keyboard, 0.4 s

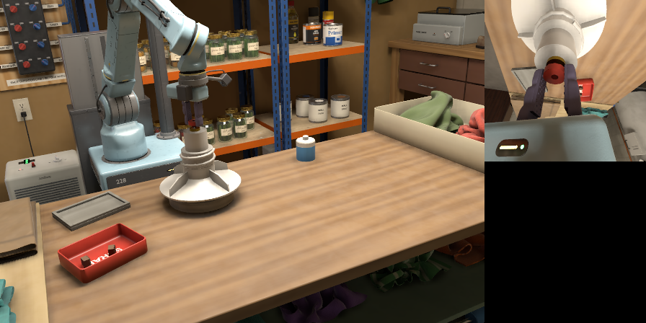R -129 308 1073, 0 100 0, 78 0 -63, 25. Base. Camera 521, -2 37 93, 100 6 0

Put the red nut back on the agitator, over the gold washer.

> a9 s4 e49 x10
